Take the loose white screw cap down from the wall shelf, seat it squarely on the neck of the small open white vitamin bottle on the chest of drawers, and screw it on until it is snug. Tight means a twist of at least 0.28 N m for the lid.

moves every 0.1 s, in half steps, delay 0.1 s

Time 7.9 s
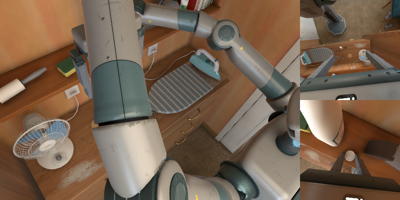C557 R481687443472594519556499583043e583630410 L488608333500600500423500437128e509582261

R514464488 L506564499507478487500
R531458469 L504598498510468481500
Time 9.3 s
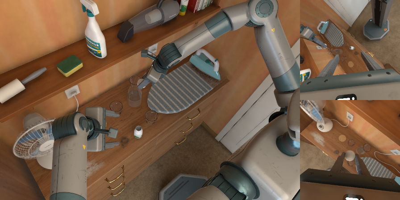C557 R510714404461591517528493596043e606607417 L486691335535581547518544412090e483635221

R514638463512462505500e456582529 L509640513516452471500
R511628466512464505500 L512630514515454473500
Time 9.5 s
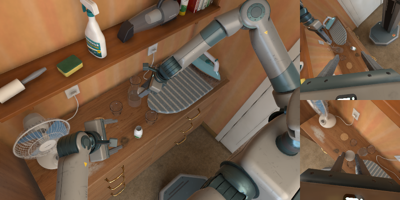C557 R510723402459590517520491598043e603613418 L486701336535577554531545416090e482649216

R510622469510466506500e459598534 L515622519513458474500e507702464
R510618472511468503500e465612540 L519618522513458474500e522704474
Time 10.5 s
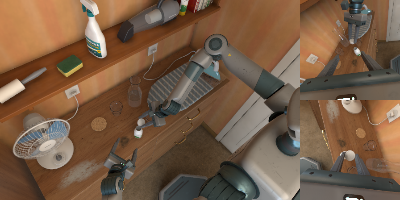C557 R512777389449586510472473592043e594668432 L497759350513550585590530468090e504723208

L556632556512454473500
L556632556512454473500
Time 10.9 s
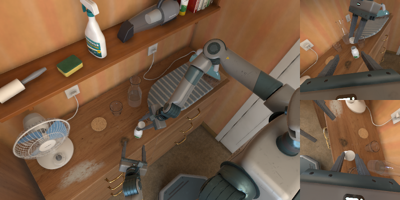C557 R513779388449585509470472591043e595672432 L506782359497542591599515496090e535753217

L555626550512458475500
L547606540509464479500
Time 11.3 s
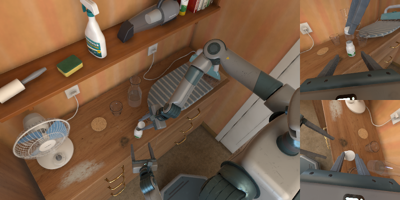C557 R513779388448585510470472591043e594672432 L514801367483537591598502518090e562767229

L510520506
L503504501
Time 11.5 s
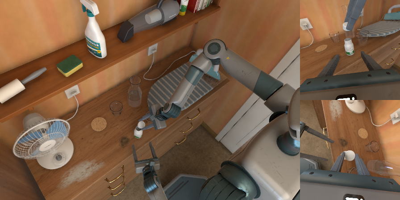C557 R513779389448585510470472591043e594672432 L515804368481537591598501521090e566768231

hold
hold
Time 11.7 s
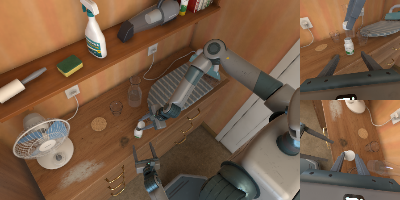C557 R513779388448585510470472591043e594672432 L515804368480538591598501521090e567768231

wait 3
R500498500
L504496500
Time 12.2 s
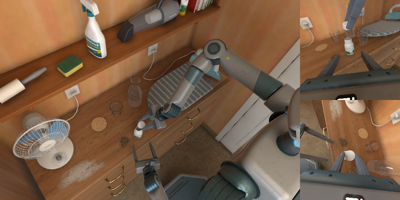C557 R513779389448585510470472591043e594672432 L515804368480538591598501521090e567768231

hold
hold
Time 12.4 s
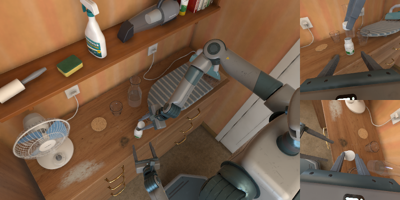C557 R512779389448585510470472591043e594672432 L515804368480538591598501521090e567768232

L502498499
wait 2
R502506499
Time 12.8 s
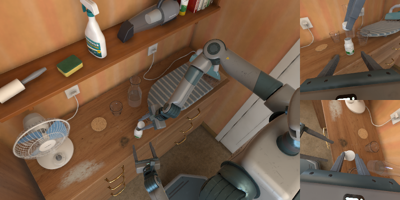C557 R512779389448585510470472591043e594672432 L515804368480538591598501521090e567768231

R500520500
R498534501502500499500
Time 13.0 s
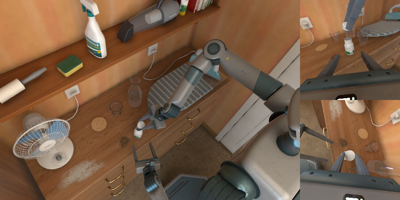C557 R512781389448585510470472591043e594673432 L515804368480538591598501521090e567768231

R496544502
R496544502
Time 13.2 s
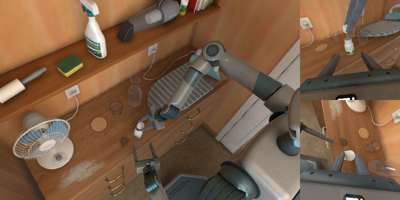C557 R511786389449585510470471591043e593676431 L515804368480538591598501521090e567768231

R496540502e503548496
R498532501e506546499
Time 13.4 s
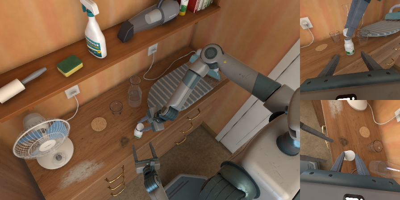C557 R511788389449585510470471591043e593679430 L515804368480538591598501521090e567768231

R500526500e510544501
R503518501e511536503
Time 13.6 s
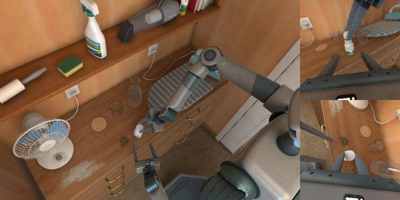C557 R511791389449585510470471591043e594683430 L515804368480538591598501521090e567768231

R503512501
R501508502
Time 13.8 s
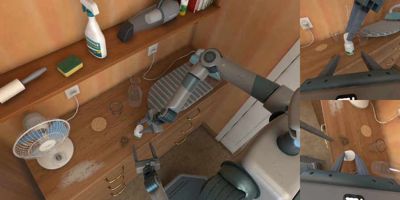C557 R511792389449585510470471591043e595686431 L515804368480538591598501521090e567768231

R497502506500500500500
R495500507
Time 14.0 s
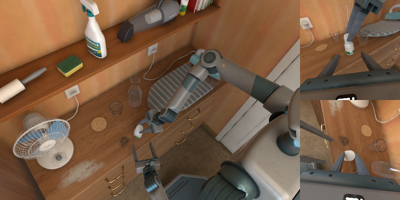C557 R510793389449585510470471591043e595686431 L515804368480538591598501521090e567768231

R495498507
R497500506495500496500
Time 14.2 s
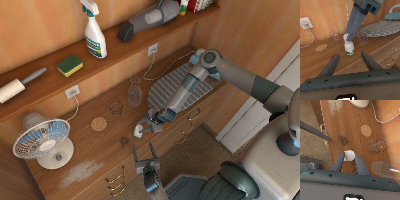C557 R510793390449585510470471591043e595686430 L515804368480538591598501521090e567768231

R500502504489500488500
R500504504481500483500 L500500512
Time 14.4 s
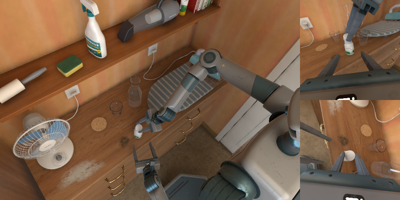C557 R509794391451587508469474592043e594685430 L515804368480538591598501521090e567768231

R501504502478500480500 L495506528
R502506499478500480500 L490512551
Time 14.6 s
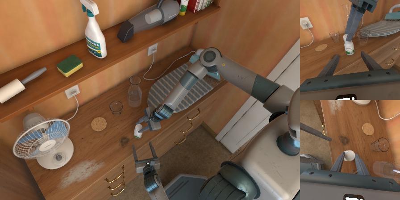C557 R509794391456590502468482593043e593682430 L515804369480538591598501521090e567769233

R502504499478500480500 L485518572
R504506498481500483500 L481522586502500499500
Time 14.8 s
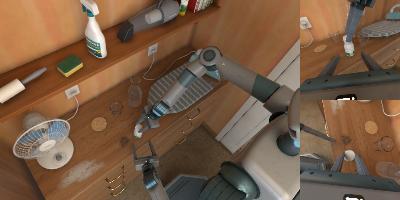C557 R509795391463593495467492594043e591679428 L513806377480537591598500521090e566771239

R504504498483500486500 L481524590
R505506497 L482522583
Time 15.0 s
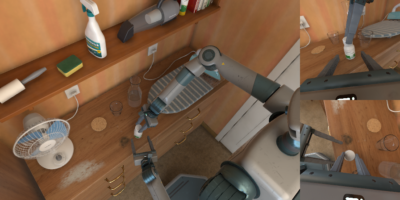C557 R509796391467594490467498594043e590678428 L511809385481537591598500521090e564773247

R505510497 L485518572
R505508497497500499500 L489514559
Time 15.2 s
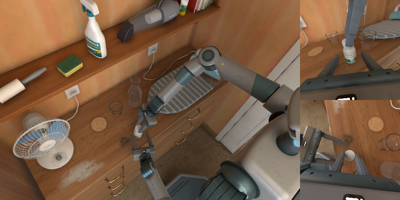C557 R509796391467594489467499594043e590679428 L510810390481537591598500521090e562774253

L491510546
L492506532
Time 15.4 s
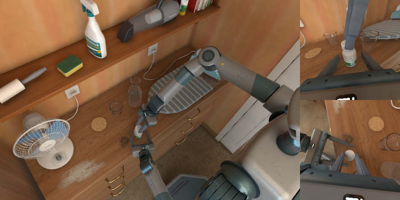C557 R509796391467594489467500594043e590679428 L509811395481537591598500521090e561775258

L496504518
hold
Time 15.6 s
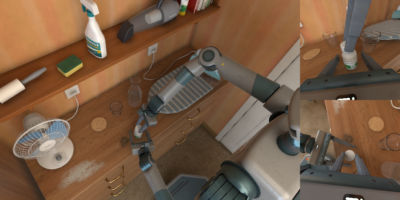C557 R509796391467594489467500594043e590679428 L508812396481537591598500521090e560775260

hold
hold
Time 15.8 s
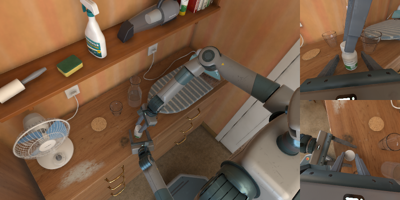C557 R509796391467594489467500594043e590679428 L508812396481537591598500521090e560775260

R504502498499500498520 L502498499500500500460
R504500498501504497500 L502498499500500500460
R504500498502516487500 L502498499500500500460
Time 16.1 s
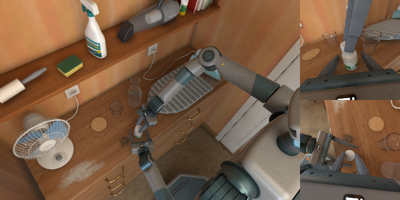C557 R509797391468594489467500594057e590679428 L508812397481537591598500521063e560775260

R502498499507532476500e467506466 L502498499500500500460
R502500499508550461500e455520447 L502498499500500500490
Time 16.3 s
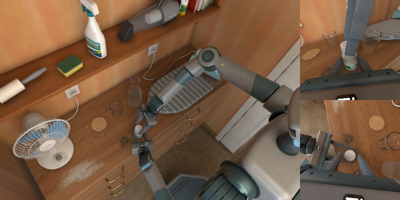C557 R509797391471595491472500596063e588679425 L508812397481537591598500521051e560775260

R503502496507560455500e449542437 L502498499500500500490
R505502497504556457500e455552440 L502498499500500500490
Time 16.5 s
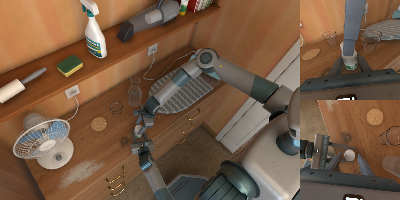C557 R509797391481598497487501599063e583681420 L508812397481537591598500521051e560775260

R507502496501546465500 Le491500500
R508500498501528477500
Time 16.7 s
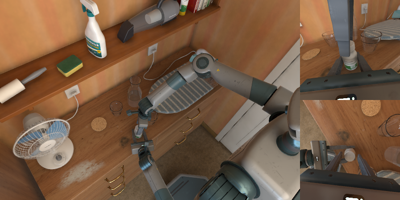C557 R509797391494600500504501600063e580686416 L508812396481537591598500521051e560775260

hold
hold
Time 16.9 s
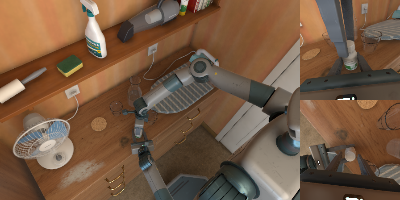C557 R510798391500600500512500599063e579687414 L508812396481537591598500521051e560775260

hold
hold
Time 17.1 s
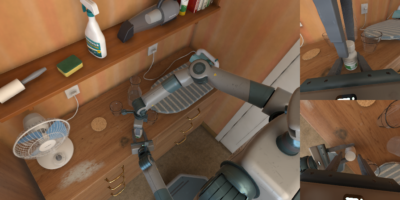C557 R510798390501600500513500599063e579687414 L508812396480537591598500521051e559775260

hold
R503498501501500502460
R502498499501500502460
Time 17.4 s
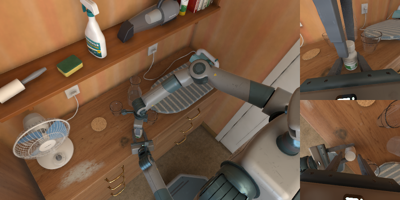C557 R510798390501600500513500599063e579687414 L508812396481537591598500521051e559775260

R503498501500500500460
R502498499498500501490
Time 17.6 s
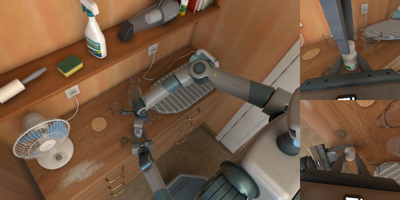C557 R510798391501600501513499599043e579687414 L508812396480537591598500521051e559775260

R502498499498500501490
R502498499498500501490
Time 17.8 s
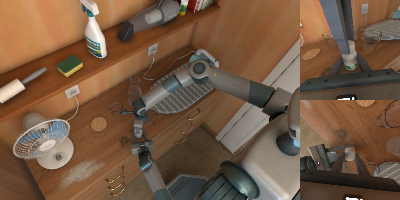C557 R510798391501600500513500599043e579687414 L508812396481537591598500521051e559775260

hold
hold
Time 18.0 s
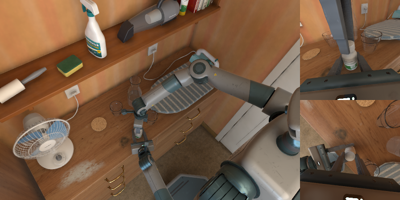C557 R510798391501600500513500599043e579687414 L508812396481537591598500521051e560775260

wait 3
R504500498501504502500
R504500498500524500500
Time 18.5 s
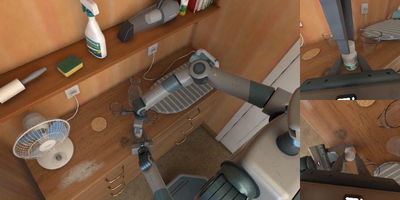C557 R510798391501600500514499599043e579687414 L508812396481537591598500521051e559775260

R503500496498550501500
R501500497498580501500
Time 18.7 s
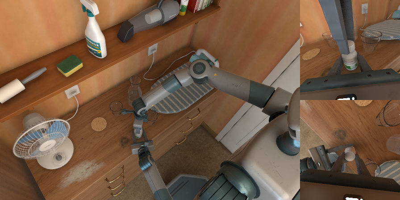C557 R510798391501600500530500595043e579687414 L508812396481537591598500521051e559775260

R501500497498604501500
R501500497498616501500
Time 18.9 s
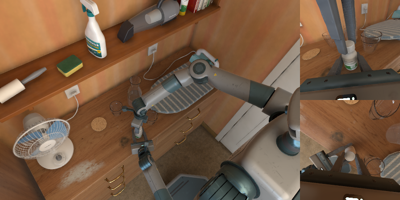C557 R510798391501600500551500586043e579687413 L508812396481537591598500521051e559775260

R501500497498622501500
R501500497498624501500
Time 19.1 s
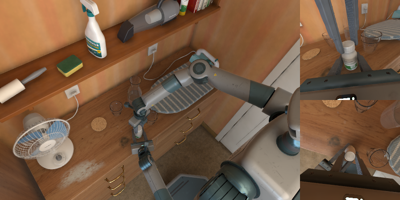C557 R510798390501600499578500563043e579686413 L508812396481537591598500521051e559775260

R501500497498624501500
R501500497498624501500e511516508
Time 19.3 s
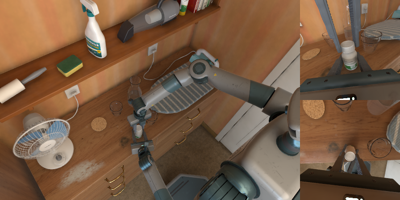C557 R509798390501600499595500531043e579686413 L508812396481537591598500521051e559775260

R502500499498622501500
R502500499498622501500
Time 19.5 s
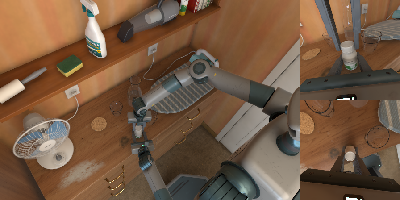C557 R509798390500600499600500495043e579687414 L508812396481537591598500521051e559775260

R502500499498622501500
R502500499498622501500
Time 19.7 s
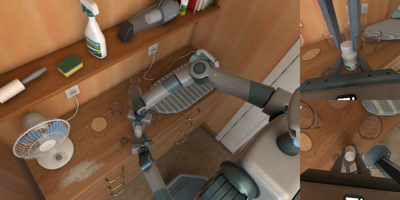C557 R509798390500600499592500460043e579688414 L508812396481537591598500521051e559775260

R502500499499622503500
R502500499499624503500
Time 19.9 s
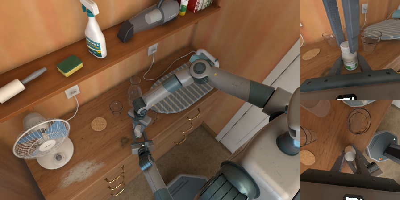C557 R509798390499600499571500430043e579687414 L508812396481537591598500521051e559775260

R502500499498624501500
R502500499498624501500
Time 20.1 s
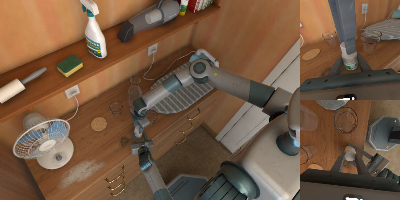C557 R509798391499600499541500409043e579687414 L508812396480537591598500521051e559775260

R502500499498622501500e503510501
R503500501499622503500
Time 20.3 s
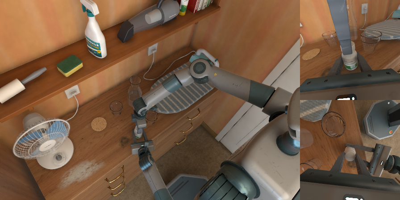C557 R509798391499600500506500400043e579687414 L508812396481537591598500521051e559775260

R503500501499622503500
R504500500498622501500
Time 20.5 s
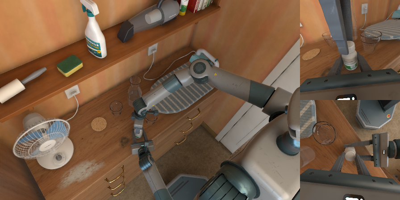C557 R509798391498600500462500408043e580687415 L508812396480537591598500521051e559775260

R504500500498622501500
R504500498498622501500
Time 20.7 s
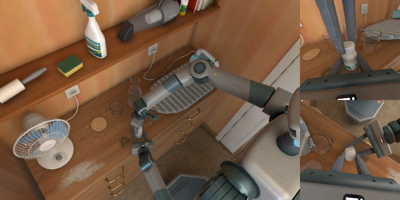C557 R509798391498600501438499421043e579687414 L508812396481537591598500521051e559775260

R504500498500624500500
R504500498500624500500
